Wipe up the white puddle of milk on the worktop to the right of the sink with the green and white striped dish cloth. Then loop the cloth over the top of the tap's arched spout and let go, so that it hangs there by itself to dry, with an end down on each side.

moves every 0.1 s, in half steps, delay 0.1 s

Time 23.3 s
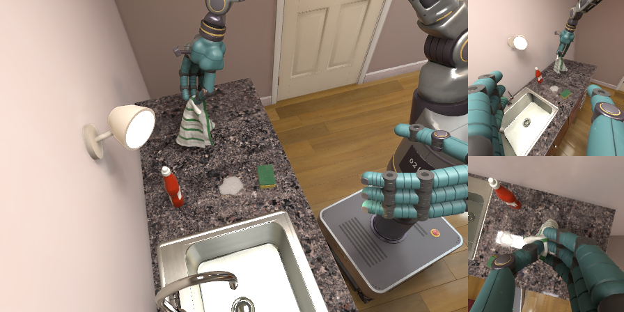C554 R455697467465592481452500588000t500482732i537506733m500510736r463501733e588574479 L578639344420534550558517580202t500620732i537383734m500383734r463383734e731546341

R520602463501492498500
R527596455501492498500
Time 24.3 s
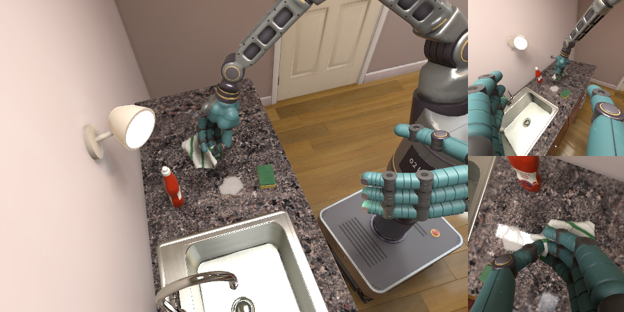C554 R468744439470594481445500583000t500482732i537505733m500510736r463501733e577587467 L578639344420534550557517580202t500620732i537383734m500383734r463383734e732546341

R535568435
R535562430
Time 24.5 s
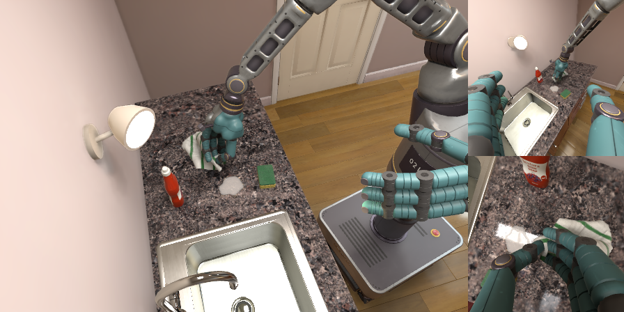C554 R472751432471594481445500583000t500482732i537505733m500510736r463501733e575590463 L578639344420534550557517580202t500620732i537383734m500383734r463383734e732546341

R538552427
R537532425500500500500
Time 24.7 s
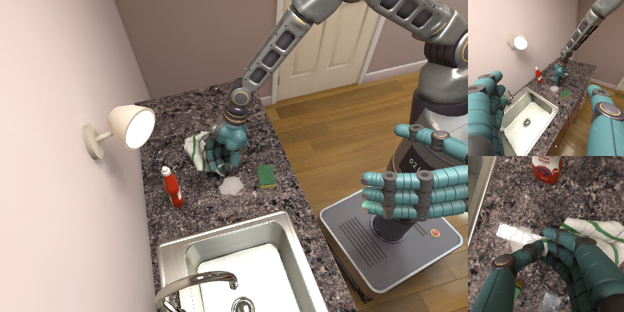C554 R475758425471594481445500583000t500482732i537505733m500510736r463501733e573593458 L578639344420534550557517580202t500620732i537383734m500383734r463383734e732546341

R536516428
R534504427
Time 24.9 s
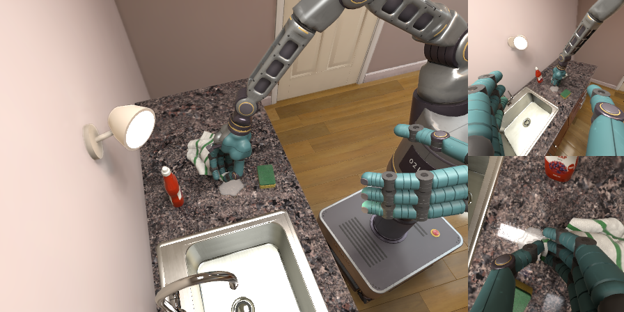C554 R478761418471594481445500584000t500482732i537505733m500510736r463501733e573594453 L578639344420534550557517580202t500620732i537383734m500383734r463383734e732546341

R535500430
R536498428
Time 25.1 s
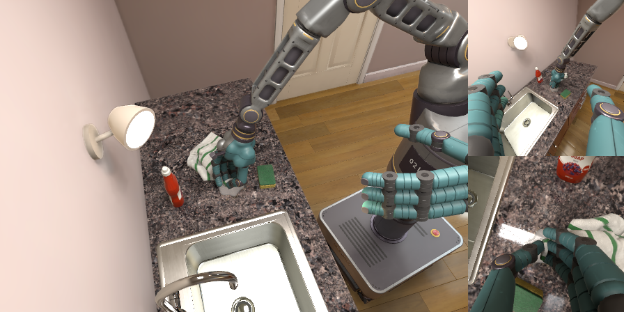C554 R481762410471594481445500584000t500482732i537505733m500510736r463501733e574594448 L578639344420534550557517580202t500620732i537383734m500383734r463383734e732546341

R534496427
R532496427
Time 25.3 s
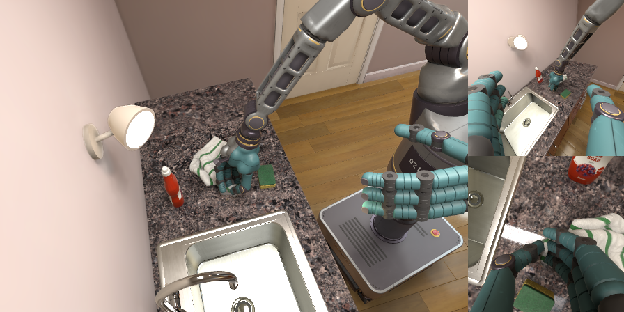C554 R484762405471594481445500584000t500482732i537505733m500510736r463501733e576593442 L578639344420534550557517580202t500620732i537383734m500383734r463383734e732546341

R529496432
R511496450
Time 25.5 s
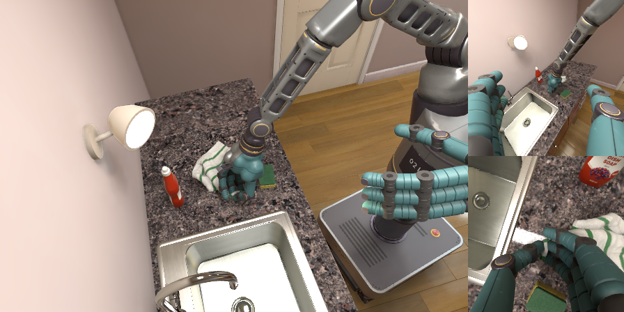C554 R488762396471594481445500584000t500482732i537505733m500510736r463501733e578593436 L578639344420534550558517580202t500620732i537383734m500383734r463383734e732546341

R491496473
R463496511
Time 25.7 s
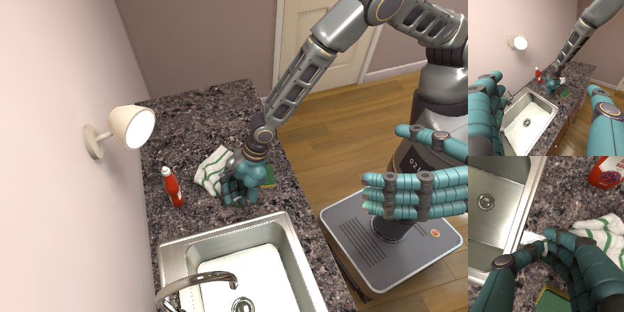C554 R489762391471594482445500584000t500482732i537505733m500510736r463501733e580593431 L579639344420534550558517580202t500620732i537383734m500383734r463383734e732546341

R453498541
R460498567
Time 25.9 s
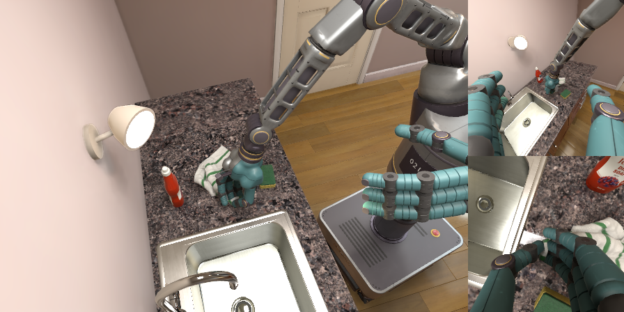C554 R485762392471594482445499584000t500482732i537505733m500510736r463501733e580595430 L579639344420534550557517580202t500620732i537383734m500383734r463383734e732546341

R479498574
R492494570
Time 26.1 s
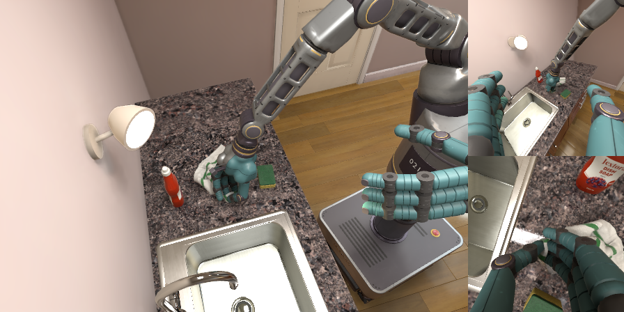C554 R481762398472594482445500583000t500482732i537505733m500510736r463501733e577596434 L578639344420534550557517580202t500620732i537383734m500383734r463383734e732546341

R497494550
R498496508
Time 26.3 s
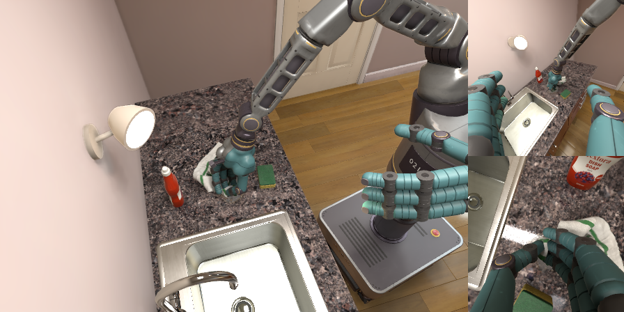C554 R480762405471594481445500583000t500482732i537505733m500510736r463501733e575596440 L579639344420534550558517580202t500620732i537383734m500383734r463383734e732546341

R498498468
R500498446 L501498498
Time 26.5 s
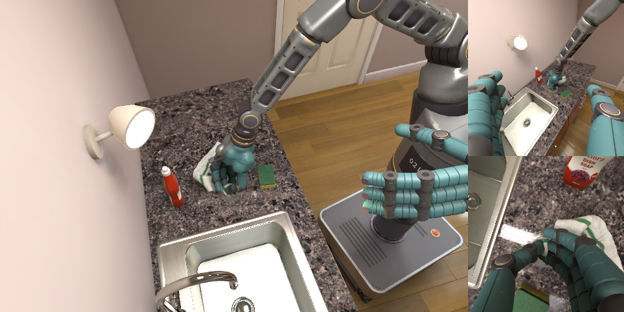C554 R480762405472594480445501583000t500482732i537505733m500510736r463501733e575595443 L579639344420534550557517580202t500620732i537383734m500383734r463383734e732546341

R500496455
R504496475
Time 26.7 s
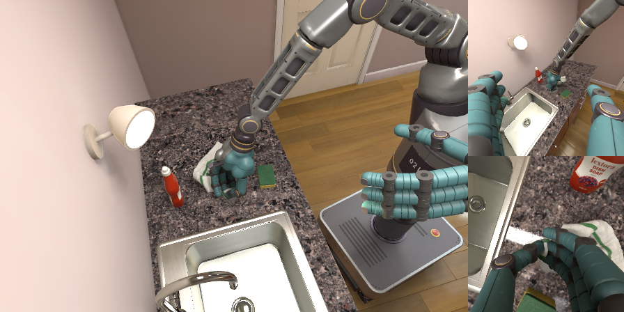C554 R480762400472594481445500584000t500482732i537505733m500510736r463501733e575597439 L578639344420534550558517580202t500620732i537383734m500383734r463383734e732546341

L504496504
R503496499
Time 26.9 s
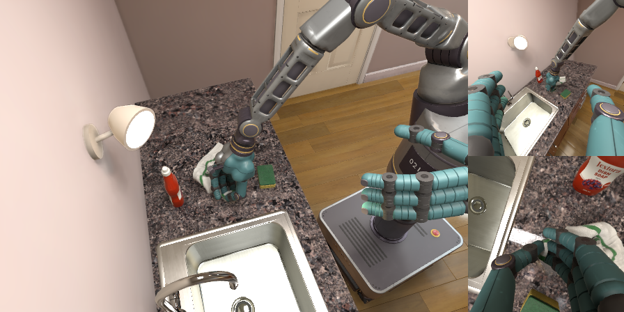C554 R480762397472594481445500584000t500482732i537505733m500510736r463501733e576597436 L578639344420534550558517580202t500620732i537383734m500383734r463383734e731546341

hold
hold
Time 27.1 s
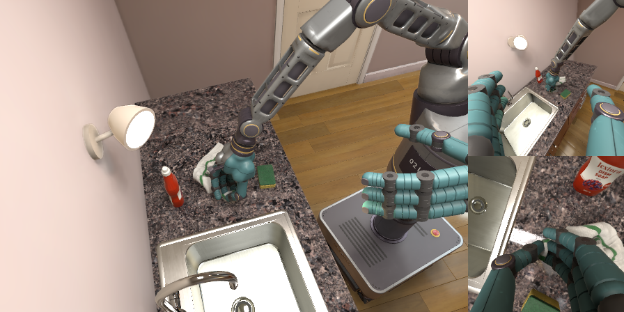C554 R480762397471594481445500583000t500482732i537505733m500510736r463501733e576597435 L579639344420534550558517580202t500620732i537383734m500383734r463383734e732546341

hold
L502496501
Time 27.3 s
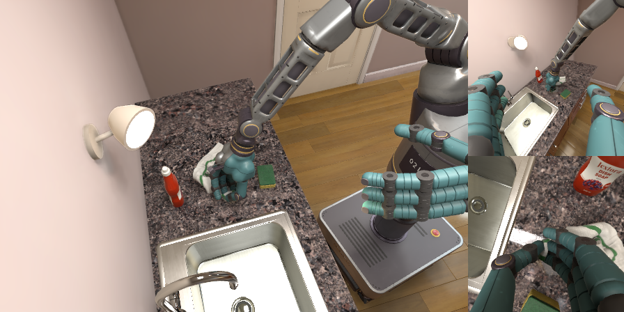C554 R480762397471594481445500583000t500482732i537505733m500510736r463501733e576597436 L578639344420534550557517580202t500620732i537383734m500383734r463383734e732546341

R501496503
hold
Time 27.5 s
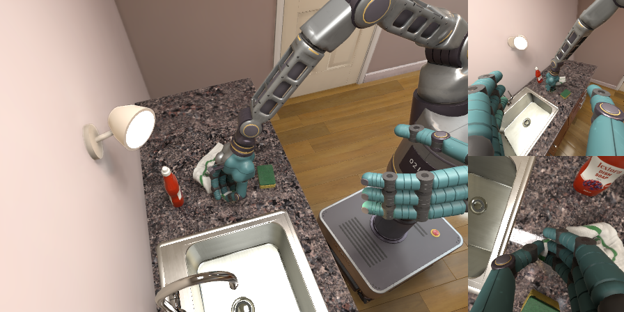C554 R480762397471594481445500583000t500482732i537505733m500510736r463501733e576597436 L578639344420534550558517580202t500620732i537383734m500383734r463383734e732546341

hold
hold
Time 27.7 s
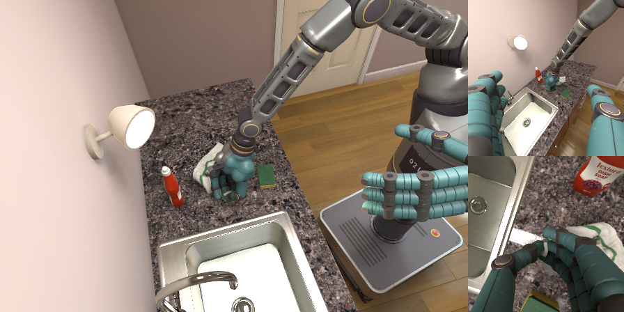C554 R480762397471594481445500583000t500482732i537505733m500510736r463501733e576597436 L578639344420534550558517580202t500620732i537383734m500383734r463383734e732546341

R513498495
R528498489
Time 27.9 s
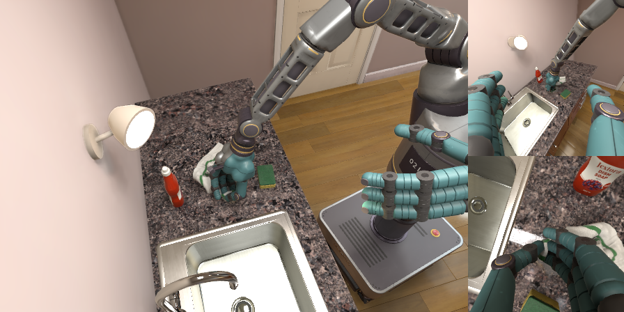C554 R480762397471594481445500583000t500482732i537505733m500510736r463501733e576597436 L578639344420534550558517580202t500620732i537383734m500383734r463383734e732546341

R546498478
R556496472
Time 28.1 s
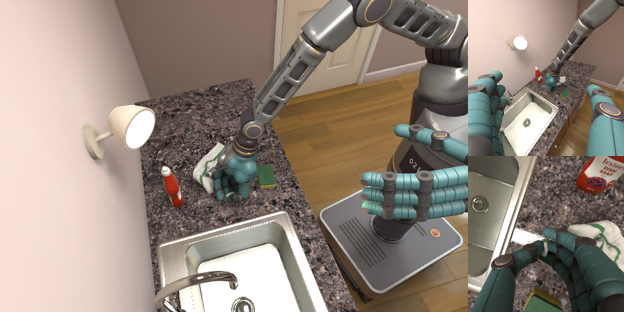C554 R483762396472594481445500583000t500482732i537505733m500510736r463501733e577596435 L578639344420534550558517580202t500620732i537383734m500383734r463383734e732546341

R557496461500498500500
R547494454
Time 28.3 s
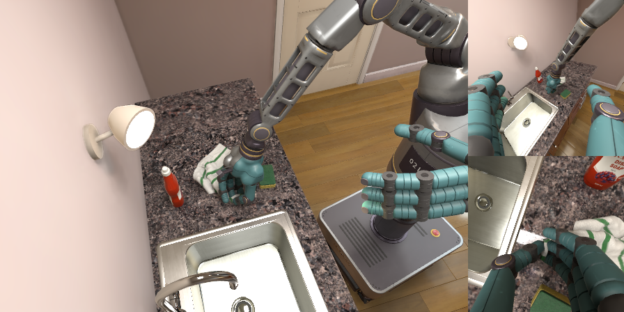C554 R489762393471594481445500583000t500482732i537505733m500510736r463501733e579594434 L578639344420534550558517580202t500620732i537383734m500383734r463383734e732546341

R535494448501498498500
R524492443501498498500
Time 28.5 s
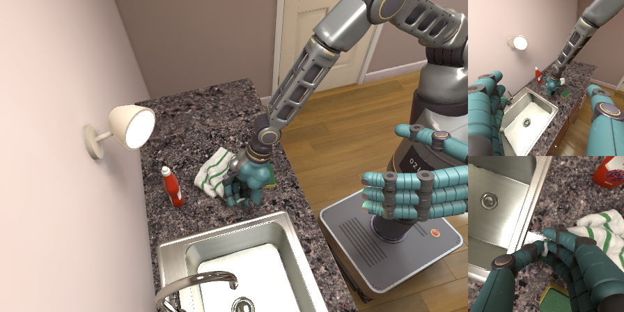C554 R493762388471594480444500583000t500482732i537505733m500510736r463501733e581592431 L578639344420534550558517580202t500620732i537383734m500383734r463383734e732546341

R519490440
R516490441500498500500
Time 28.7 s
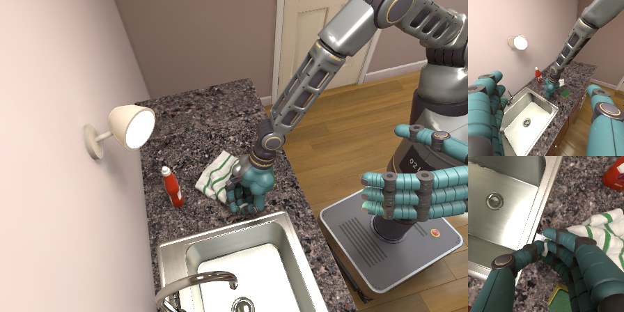C554 R495762382472594481444500583000t500482732i537505733m500510736r463501733e583592426 L578639344420534550558517580202t500620732i537383734m500383734r463383734e732546341

R519494440499496502500
R519496440
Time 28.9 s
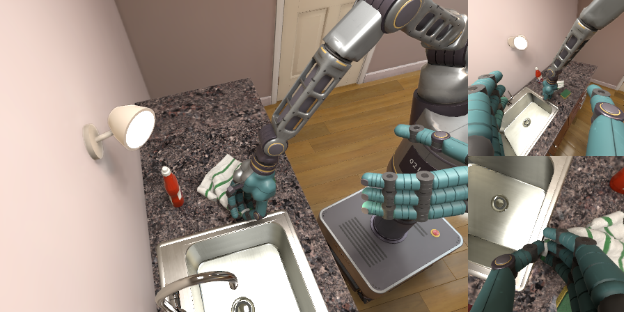C554 R497761376472594480443500582000t500482732i537505733m500510736r463501733e585592422 L578639344420534550558517580202t500620732i537383734m500383734r463383734e732546341

R516496441498496504500
R514494440
